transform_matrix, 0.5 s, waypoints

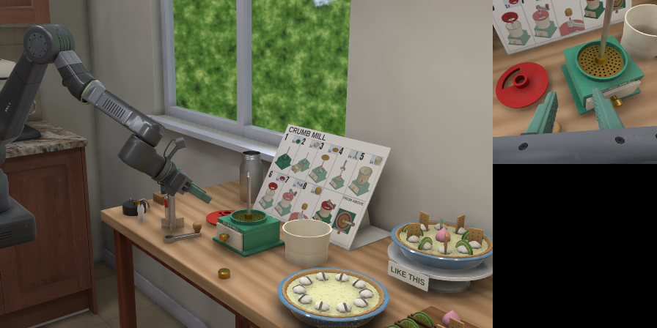R 499 -539 997, 76 -24 -61, -30 -95 1, 44. Base. Camera -342 -1798 1500, 60 76 -26, 79 -62 0
matrix: 0.580 -0.300 0.757 0.499 -0.175 -0.954 -0.244 -0.539 0.795 0.009 -0.606 0.997; gripper: 0.044
base: 0.000 0.000 0.000

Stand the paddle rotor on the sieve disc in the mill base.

matrix: 0.666 -0.196 0.719 0.442 -0.136 -0.981 -0.142 -0.402 0.733 -0.003 -0.680 0.987; gripper: 0.050
